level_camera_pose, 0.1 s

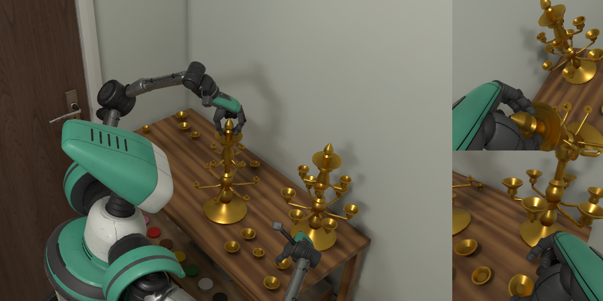R 219 1258 1155, -40 86 31, 58 -3 82, 38, tips 15 11 125, 15 83 125, 6 44 74, -10 40 66, -21 39 60. L 43 1003 1412, 0 100 0, -98 0 -22, 28, tips 16 -25 124, 24 -68 125, 6 -68 125, -10 -40 64, -21 -39 58. Base. Camera 1336, 2 61 79, 100 -4 0
R555814539460586531558497582038t500500500i500500500m500500500r500500500l500500500 L511751603500600500402500478028t500500500i500500500m500500500r500500500l500500500 B500500500

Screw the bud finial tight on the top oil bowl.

R555814539460586531558497582037l500499500 L511751603500600500422500437020t499496500i500504500m501504500r500500502l500500502
